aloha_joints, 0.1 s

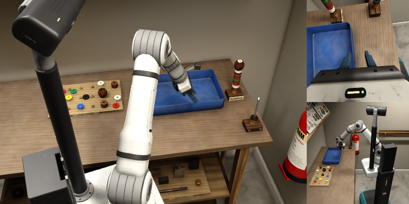R joints -56 39 99 -45 41 -75, 481 433 120, 48 -12 -87, -25 -97 0, 42. Torso joints 551. Base. Camera -71 -582 1138, 25 69 -68, 93 -36 -2
[-0.972, 0.672, 1.726, -0.788, 0.713, -1.314, 0.38, 0.551, 0.000, 0.000, 0.000]

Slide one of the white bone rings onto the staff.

[-1.064, 0.668, 1.743, -0.789, 0.695, -1.316, 0.38, 0.551, 0.000, 0.000, 0.000]
